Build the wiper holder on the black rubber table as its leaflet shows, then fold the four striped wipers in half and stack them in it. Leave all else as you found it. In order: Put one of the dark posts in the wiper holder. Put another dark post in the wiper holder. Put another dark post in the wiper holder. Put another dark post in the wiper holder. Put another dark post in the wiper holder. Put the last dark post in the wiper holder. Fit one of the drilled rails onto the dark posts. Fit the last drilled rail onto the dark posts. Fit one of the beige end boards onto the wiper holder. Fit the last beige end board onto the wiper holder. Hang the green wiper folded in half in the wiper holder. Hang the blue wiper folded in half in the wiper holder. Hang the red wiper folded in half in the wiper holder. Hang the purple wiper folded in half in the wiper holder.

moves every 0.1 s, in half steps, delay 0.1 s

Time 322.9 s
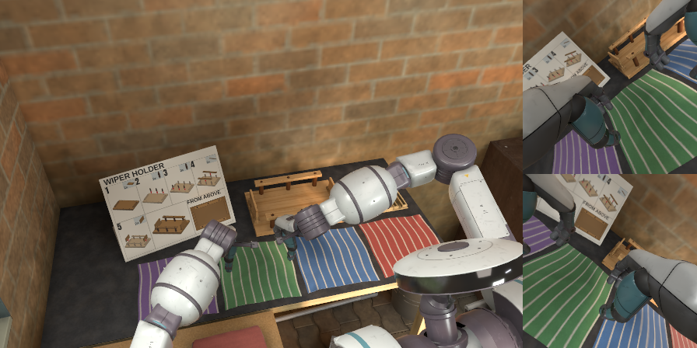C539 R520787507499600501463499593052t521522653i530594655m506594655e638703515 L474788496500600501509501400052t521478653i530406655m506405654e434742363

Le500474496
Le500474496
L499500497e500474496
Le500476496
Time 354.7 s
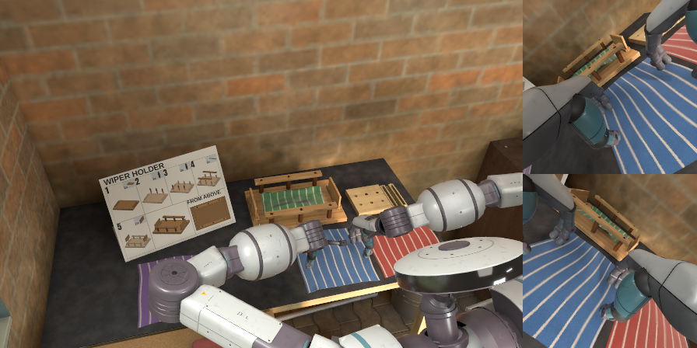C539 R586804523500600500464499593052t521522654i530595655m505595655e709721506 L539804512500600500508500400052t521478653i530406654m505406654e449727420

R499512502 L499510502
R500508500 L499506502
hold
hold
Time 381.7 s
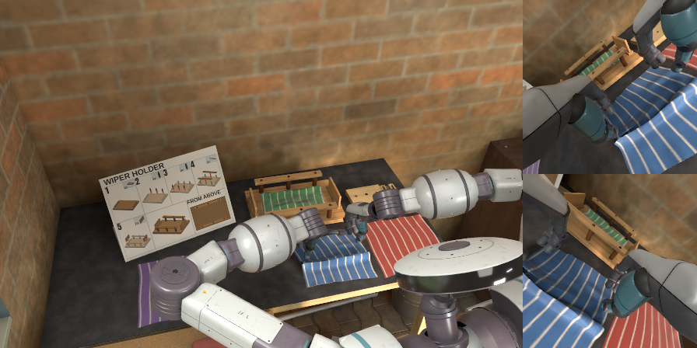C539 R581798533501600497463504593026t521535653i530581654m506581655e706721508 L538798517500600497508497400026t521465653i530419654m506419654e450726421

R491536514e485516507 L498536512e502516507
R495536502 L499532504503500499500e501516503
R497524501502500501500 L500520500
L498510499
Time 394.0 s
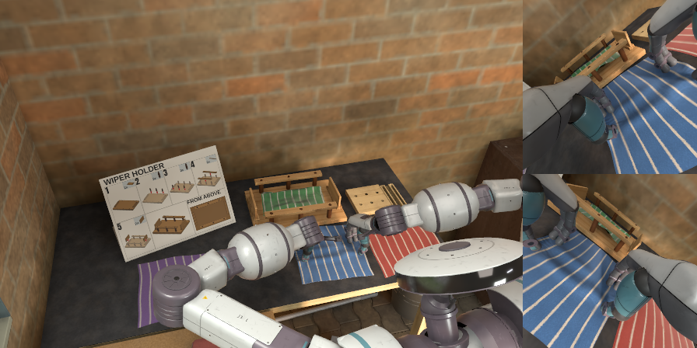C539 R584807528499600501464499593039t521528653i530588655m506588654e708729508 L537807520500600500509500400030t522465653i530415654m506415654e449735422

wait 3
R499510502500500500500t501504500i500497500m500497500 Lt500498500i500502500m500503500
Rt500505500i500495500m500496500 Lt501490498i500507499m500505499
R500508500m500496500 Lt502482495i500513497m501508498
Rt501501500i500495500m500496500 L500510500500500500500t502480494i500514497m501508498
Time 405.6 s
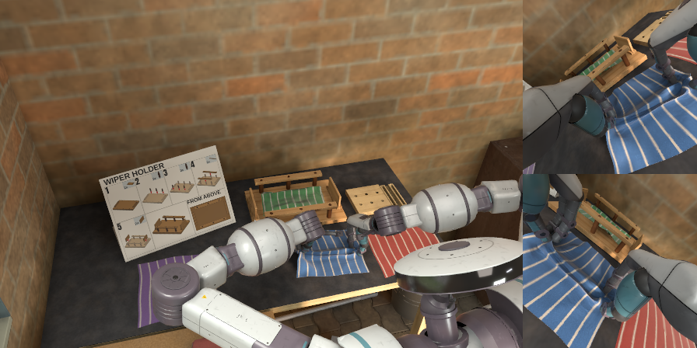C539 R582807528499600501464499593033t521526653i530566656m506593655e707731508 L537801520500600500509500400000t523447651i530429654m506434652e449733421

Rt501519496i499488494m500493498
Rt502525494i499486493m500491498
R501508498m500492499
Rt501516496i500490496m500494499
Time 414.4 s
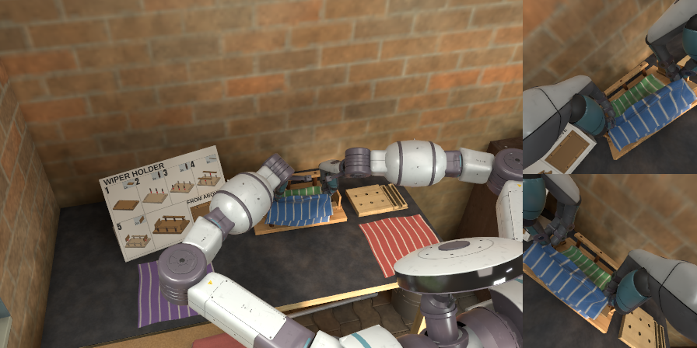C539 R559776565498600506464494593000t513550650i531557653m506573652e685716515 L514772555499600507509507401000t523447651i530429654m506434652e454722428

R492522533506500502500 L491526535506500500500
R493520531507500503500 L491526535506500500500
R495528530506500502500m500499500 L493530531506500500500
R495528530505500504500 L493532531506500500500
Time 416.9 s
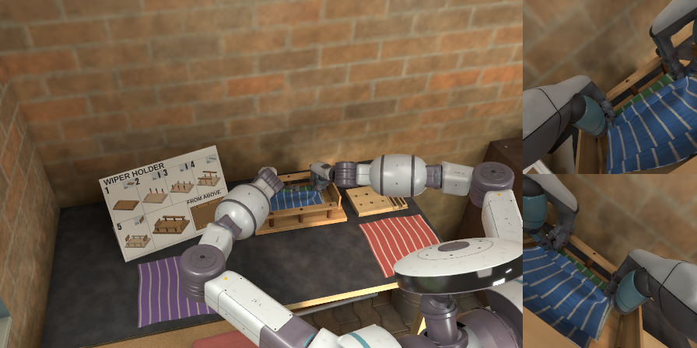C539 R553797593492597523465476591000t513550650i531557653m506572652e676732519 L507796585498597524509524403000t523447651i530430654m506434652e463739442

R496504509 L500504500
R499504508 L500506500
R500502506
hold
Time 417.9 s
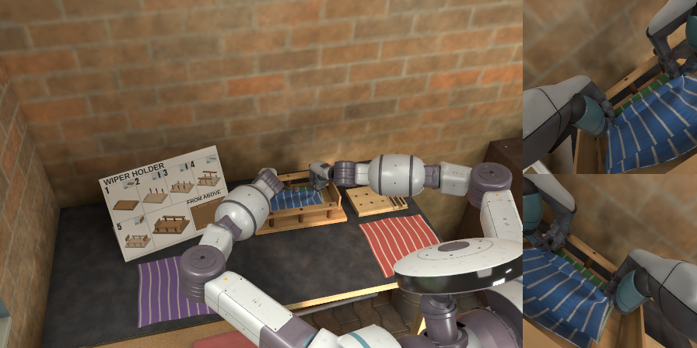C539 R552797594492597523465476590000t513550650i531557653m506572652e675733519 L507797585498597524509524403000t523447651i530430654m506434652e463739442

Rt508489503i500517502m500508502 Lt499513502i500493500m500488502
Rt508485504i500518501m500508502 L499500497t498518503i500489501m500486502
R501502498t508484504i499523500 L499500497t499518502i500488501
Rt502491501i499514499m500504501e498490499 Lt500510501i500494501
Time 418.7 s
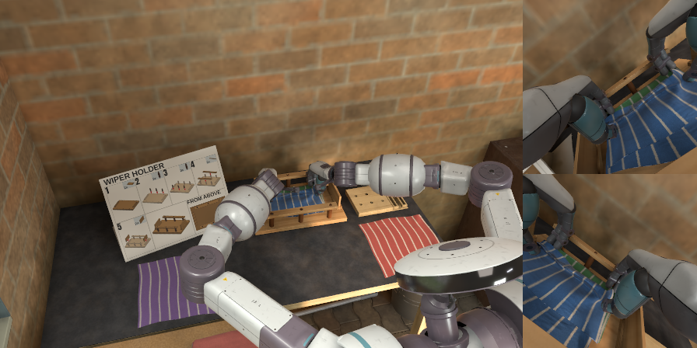C539 R552797594491597523465476590027t521534653i530582654m506581654e675731519 L507797584498597524509524403027t521466653i530418655m506419655e463739441

R500494500 L500494500
R500490500 L500490500
R500486500 L501484498
R501480498 L501480498
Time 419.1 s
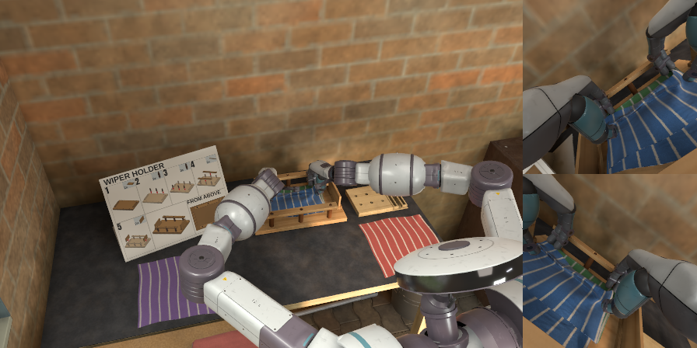C539 R552796594492597523465476590027t521534653i530581654m506583655e675731519 L507796584498597524509524403026t521465653i530418655m506419655e463738441

R501474496m500499499 L501472496
R500466496 L502468494
R501460492 L502460490
R502456488 L503458486e492474488
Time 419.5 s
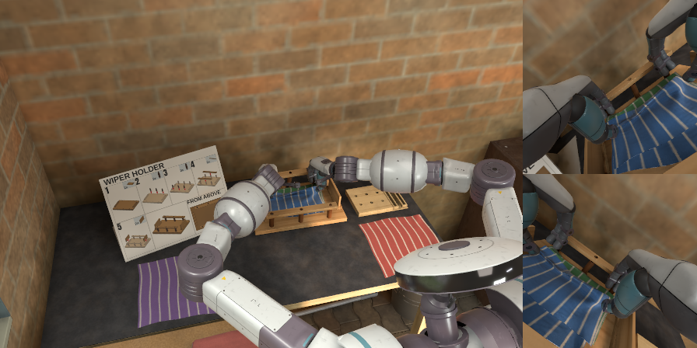C539 R552791593491597523465476591027t521534653i530581654m506582654e676729518 L507790583498597524509524403026t521465653i530418655m506419655e462736440

R504458482 L505458481
R504460478e510472495 L507460477
R505466474 L505466474
R505474474 L505472474
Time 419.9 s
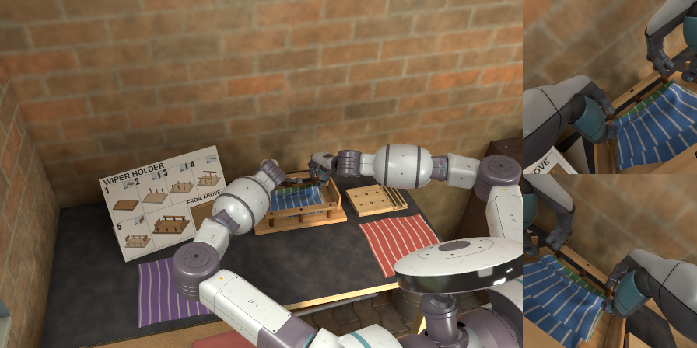C539 R553782590491597523465476590027t521534653i530581654m506582654e678725518 L508782579498597524509524403026t521465653i530418655m506419655e460732438

R504486482 L504484482
hold
hold
R499502502
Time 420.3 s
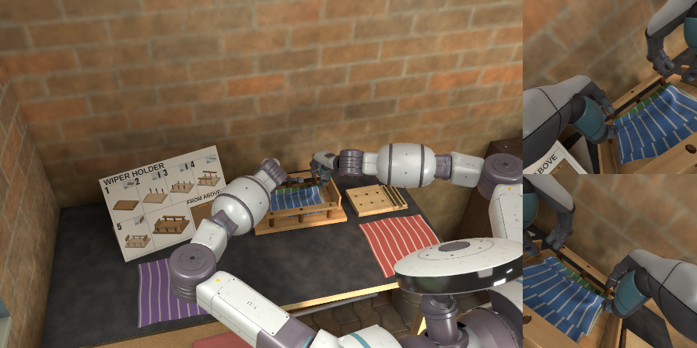C539 R554779586491597523465476590027t521534653i530581654m506582654e680722517 L509779576498597524509524403026t521465653i530418655m506419655e458730436

hold
R498502499498500499500t500503500i500498500m500497500
R499508497496500499500t500505500i500496500m500496500 L499498497
R497516497493500497500m500496500 L499498497498500499500
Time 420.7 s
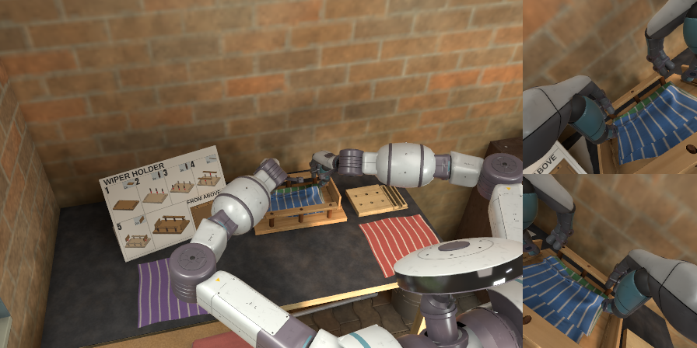C539 R554780586492597521465477591023t521536653i530579654m506579654e679723517 L509779576498597524509524403026t521465653i530418655m506419655e458730436

R495524496489500496500t500504500i500496500m500496500 L497498497
R491530495485500494500t500499500i500501500m500501500 L495498496496500499500
R489536494483500494500t500505498i500497499m500499499 L494498493496500499500
R489540494485500494500t500501500i500499500m500499500e474506505 L495496492494500500500
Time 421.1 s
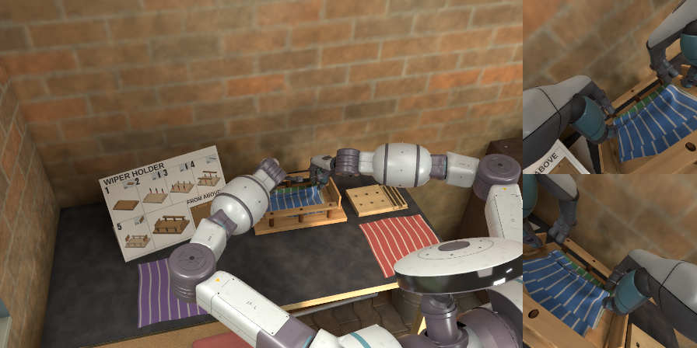C539 R553785585495599514464485592018t521539653i530577654m506577654e677724518 L508779575498597522509522403026t521465653i530418655m506419655e458730435

R493542495491500496500t500501500i501500500m500500501e482506504 L496496492
R497540497494500498500t501507499i500496499m500498500 L498496493496500500500
R498538495494500498500t502518495i500489497m500495498 L498498493496500499500
R499530497t502521493i499486496m500493497 L498498495496500499500
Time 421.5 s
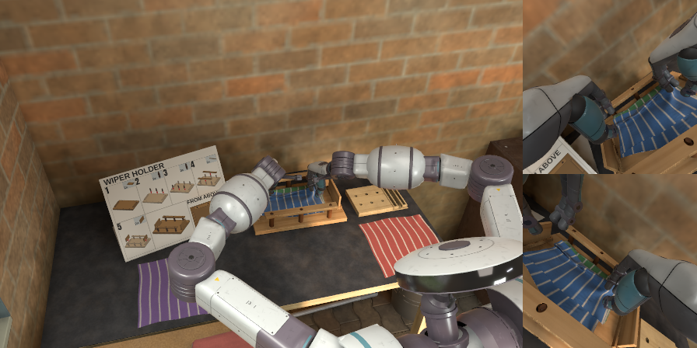C539 R552793584497600507464493593011t522544652i530574654m506576654e673725519 L508778574498598519509519402026t521465653i530418655m506419655e458729435

R498522499496500499500t499494502i500504502m500500501 L497498497
R500512500t499489503i500506502m500503502
R500506500t499489504m500503502
hold
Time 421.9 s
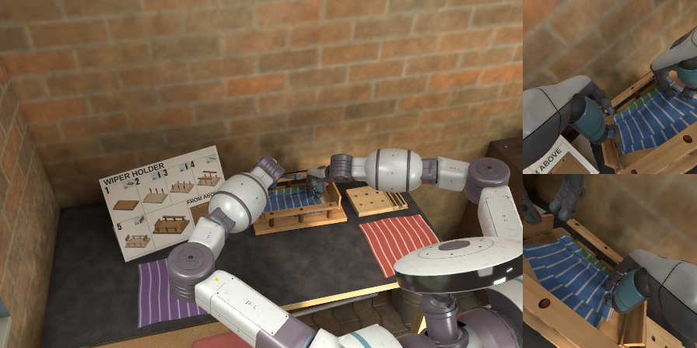C539 R551798583498600505464495593010t522544653i530574654m506575654e672728519 L507778573499598518509518402026t521465653i530418655m506419655e458728434

hold
L498500499
hold
hold
hold
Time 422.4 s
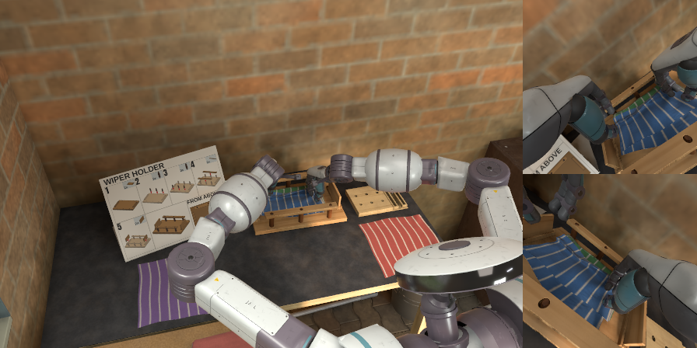C539 R551798583498600505464495593012t521542654i530574654m506575654e672728519 L507778573499598518509518402026t521465653i530418655m506419655e458728434

hold
R500502500
R500504500
hold
R500502500
R500502500
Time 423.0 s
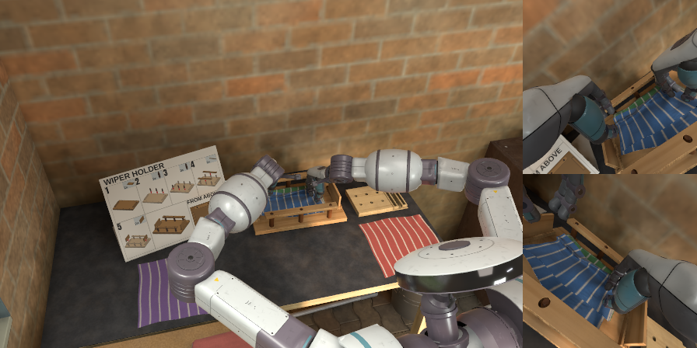C539 R551798583498600505464495593012t521542654i530574654m506575654e672728519 L507778573499598518509518402026t521465653i530418655m506419655e458728434

hold
R500504500
hold
hold
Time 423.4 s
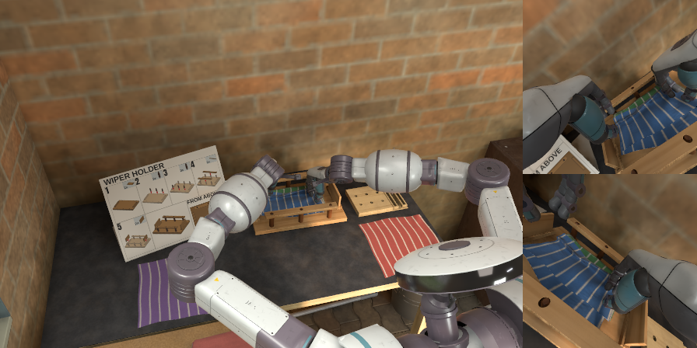C539 R551799583498600505464495593012t521542654i530574654m506575654e672729519 L507778573499598518509518402026t521465653i530418655m506419655e458728434

hold
hold
R500502500
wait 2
R499502502
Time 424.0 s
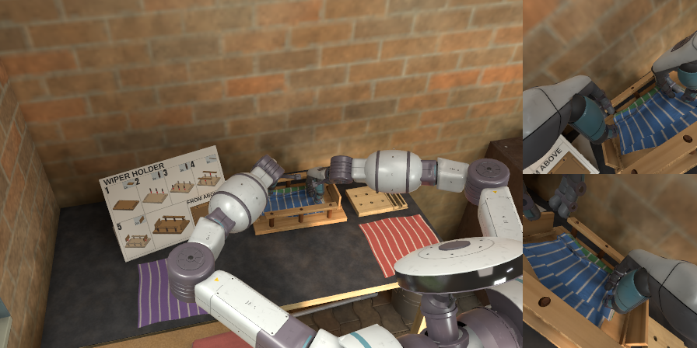C539 R551799583498600505464495593012t521542654i530574654m506575654e672729519 L507778573499598518509518402026t521465653i530418655m506419655e458728434

hold
R500502500
hold
R501502498
R501502498
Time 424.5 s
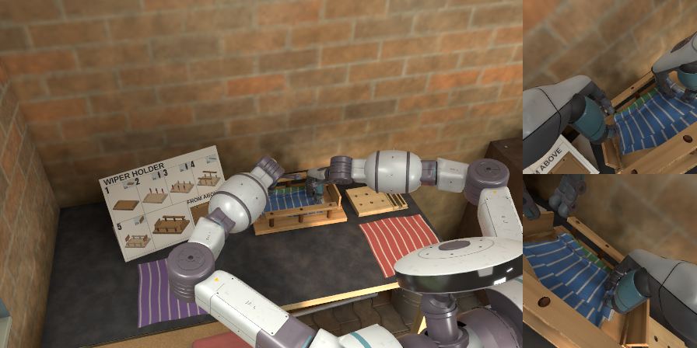C539 R551799584498600505464495593012t521542654i530574654m506575654e672729519 L507778573499598518509518402026t521465653i530418655m506419655e458728434

R502504494
R500502494
R501502492
R500502494
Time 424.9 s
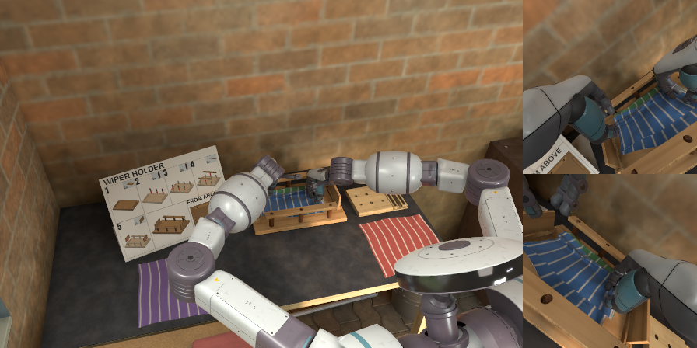C539 R552800583498600505464495593012t521542654i530574654m506575654e672729519 L507778573499598518509518402026t521465653i530418655m506419655e458728434

R501504492
R501504492
R501502492
hold
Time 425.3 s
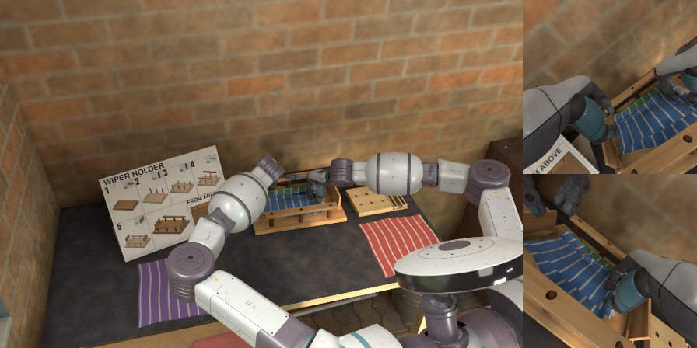C539 R552801581498600505464495593012t521542654i530574654m506575654e673730519 L507778573499598518509518402026t521465653i530418655m506419655e458728434

hold
hold
R500490500t500496499i500503500m500503500 L500500500497500501500t500503500i500497500m500497500
R500476500t500491499i500506500m500506500 L501498498t500507500i500494500m500493500
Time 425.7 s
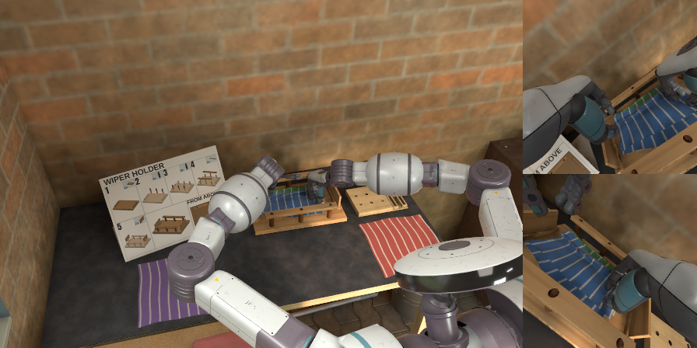C539 R552801581498600505464495593012t521542654i530574654m506575654e673730519 L507778573499598518509518402026t521465653i530418655m506419655e458728434

R501454503t500489499i500510500m500509500 L501496496496500500500t500510500i500491500m500490500
R504442501t500489500i500511500m500511500 L500496494t500509500i500491500m500491500
R508430496t500489500i500512500m500511500e510466495 L502496488496500500500t500506500
R511430487t500491500i500510500m500510500e513462494 L507496481494500500500
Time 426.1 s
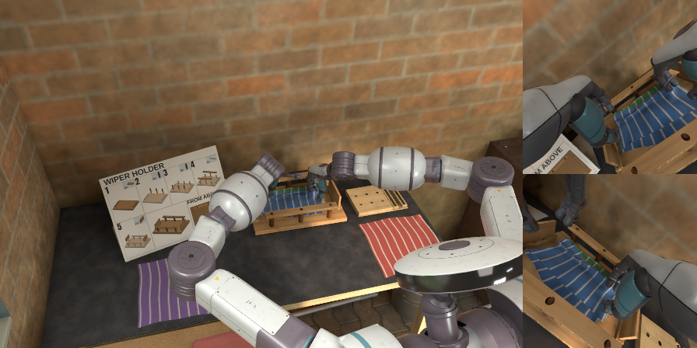C539 R552791581498600505464495593034t521531653i530585654m506585654e674727519 L507777572499599515509516402046t521475653i530409655m506408655e458728435

R519438471e527466491 L517494466494500500500e493484489
R528454453e541474488 L527494450494500500500e488484481
R540468440e552480487 L536496439494500500500e487484478
R545474438e555486484 L543496437492500499500
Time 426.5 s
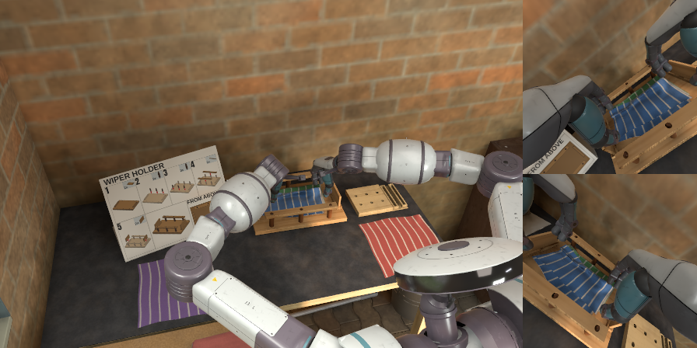C539 R557780574498600505464495593049t521523653i530593654m506593654e679720517 L511777564499599511509511401049t521477653i530407655m506407655e457725432

R555484446e561490480 L552498447
R566494456e570496477 L565502458494500500500
R575504464496500499500e574502474 L574508468494500500500
R579504472e577506471 L580502474
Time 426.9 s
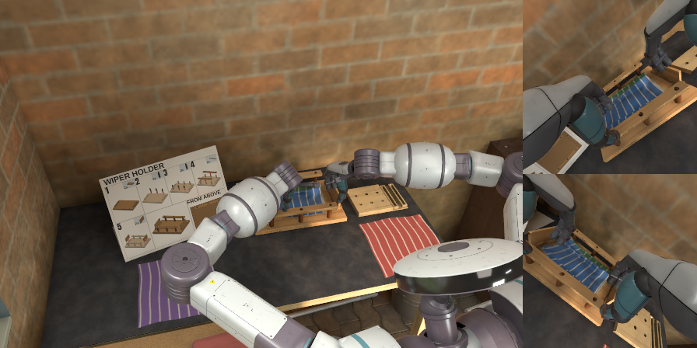C539 R568777563498600505464494593050t521523653i530593654m506593654e692718513 L522777553499600508509508401049t521477653i530407655m506407655e455724430

R583508473496500499500e576508469 L583508473496500499500
R583506473496500499500e577510465 L580506474496500499500
R581504473e574504462 L580506474496500500500
R581508473496500499500 L580508474496500500500
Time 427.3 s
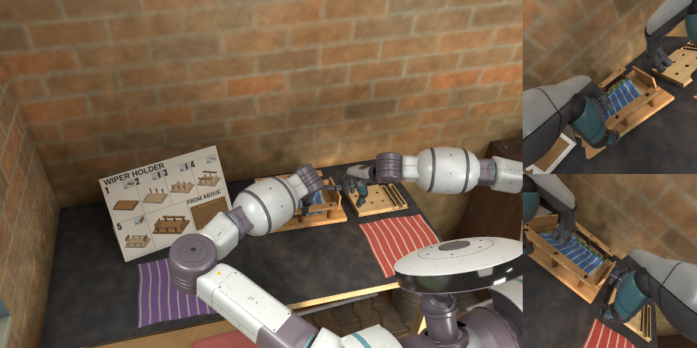C539 R585778558498600504464496593050t521523653i530593654m506593654e708720507 L539778548500600505509505401049t521477653i530407655m506407655e459722435

R580506474 L582508475
R582508475496500499500 L581510477496500499500
R579514476 L579516476e537496539
R577520476 L579520476
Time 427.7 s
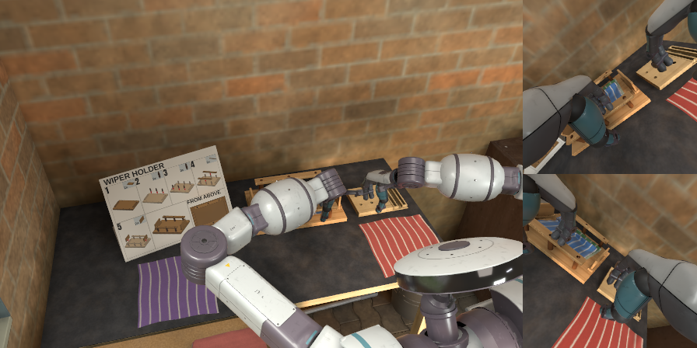C539 R601779553499600502464498593050t521523653i530593654m506593654e723722498 L555779543500600503509503400049t521477653i530407655m506407655e465722443

R577526478 L577524478497500501500
R579526478498500499500 L579526478
R579526478e562516442 L581528479e544502542
R579526476 L579528478498500499500
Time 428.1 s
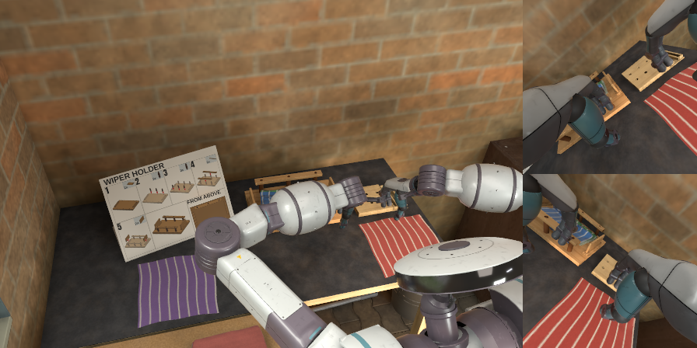C539 R619785547499600501464498593050t521523653i530593654m506593654e740728484 L573785538500600502509502400049t521477653i530407655m506407655e475722453

R577526476498500499500 L577526478
R577526476 L579526478498500499500
R577528478 L579526478e555512542
R576528479498500499500 L576528479498502499500e554506537
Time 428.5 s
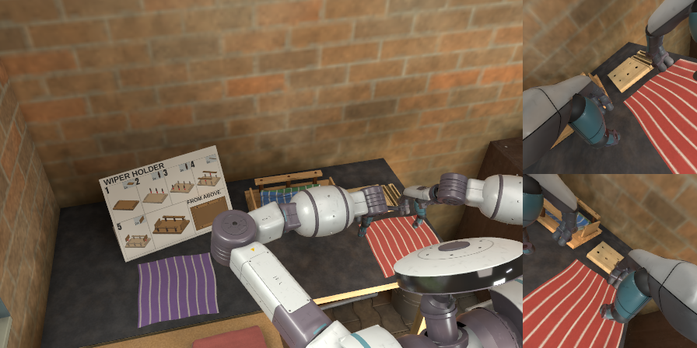C539 R635791543499600501464499593050t521523653i530593654m506593654e751733470 L589790533500600500510500400049t521477653i530407655m506407655e485725461

R572534480 L572534480
R563540481 L565540482498500499500
R547552483 L549552484
R531550492 L531552492e527526519
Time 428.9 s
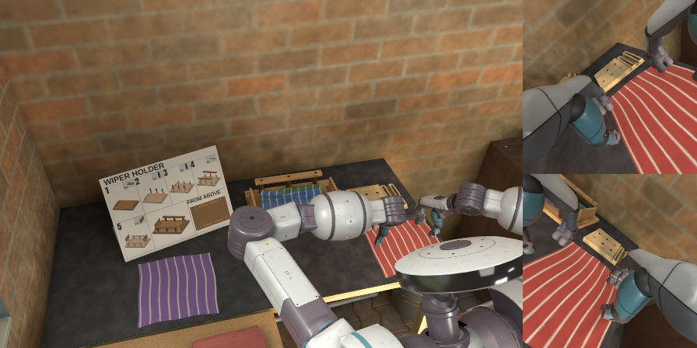C539 R647797539500600500464500593050t521523653i530593654m506593654e758735460 L601797530500600499509499400049t521477653i530407655m506407655e493727466

R519544494 L517546496
R512532496 L511532498
R507516498 L507514498
hold
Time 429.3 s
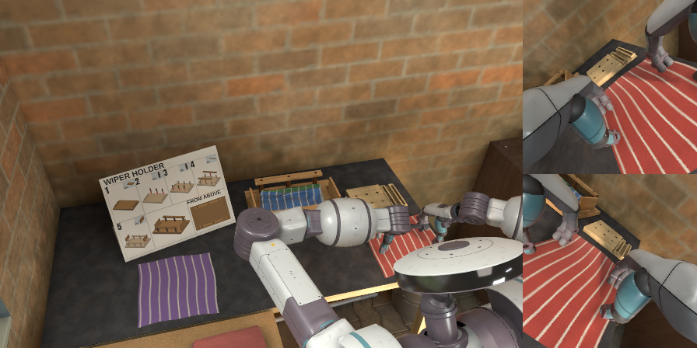C539 R651805538500600500464500593050t521523653i530593654m506593654e761738455 L605805529500600499509499400049t521477653i530407655m506407655e497732469

R500500500
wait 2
R500502500 L500502500
R500504500 L500504500
R500506500 L500508500
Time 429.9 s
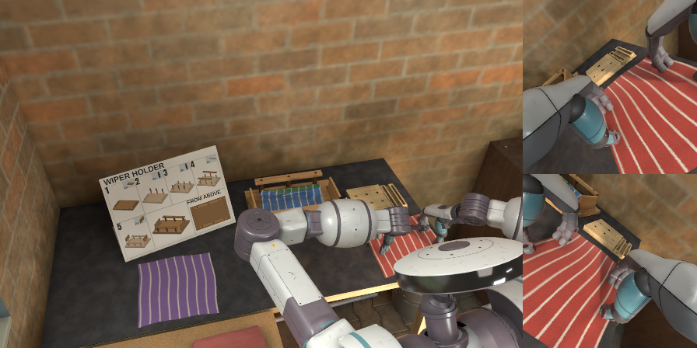C539 R651806538500600500464500593050t521523653i530593654m506593654e761738455 L605806529500600499509499400049t521477653i530407655m506407655e498733469

R500506500 L500508500
R500508500 L500508500
R500508500 L500506500
R500508500 L500508500
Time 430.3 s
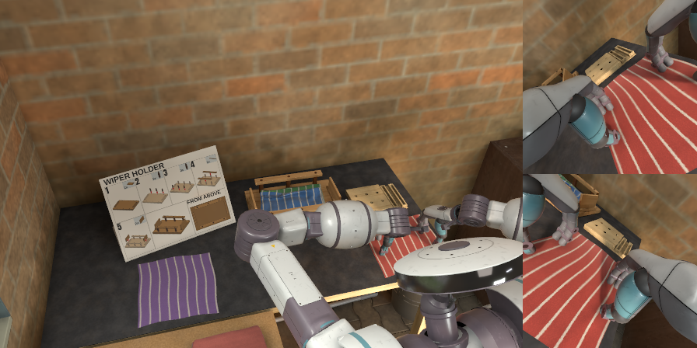C539 R651807538500600500464500593050t521523653i530593654m506593654e761738455 L605807529500600499509499400049t521477653i530407655m506407655e498734470

R500508500 Lm500499500
R500510500498500499500t500500501
L500508500
Rt501499501i500500501
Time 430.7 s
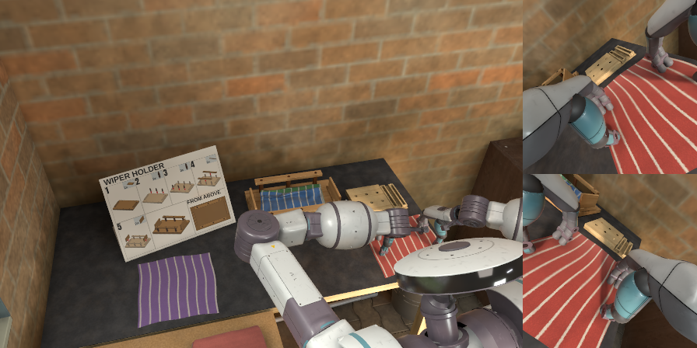C539 R651807538500600500464500593050t521523653i530593654m506593654e760738455 L605807529500600500509500400050t521477653i530407655m506407654e498734470

R500508500 Lt501501500
Rm500500501
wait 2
Rt501504500i500496500m500497500 Lt501497500i500504500m500503500
R501508498500500500500t500505500i500494500m500495500 Lt500496500i500505500m500505500
hold
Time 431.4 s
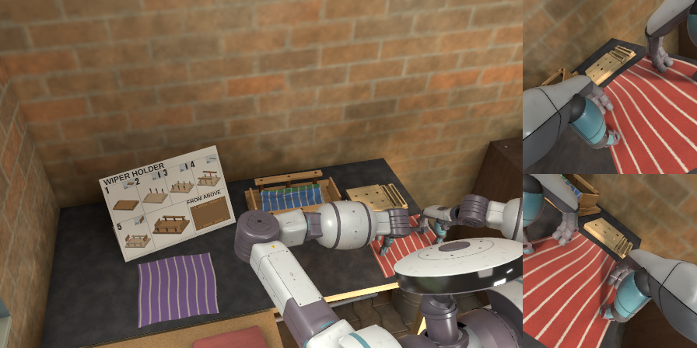C539 R651807538500600500464500593049t521523653i530592655m506593655e760738455 L605807529500600500509500400050t521477653i530407655m506407654e498734469

Rt500505500i500494500m500494500 Lt500495500i500506500m500505500
Rt500505500i500494500m500494500 Li500506500m500505500
R501510503t501506500i500493500 Lt500495500i500507499m500505500
R502510501i500492499m500494499 Lt500495500i500502499m500505500
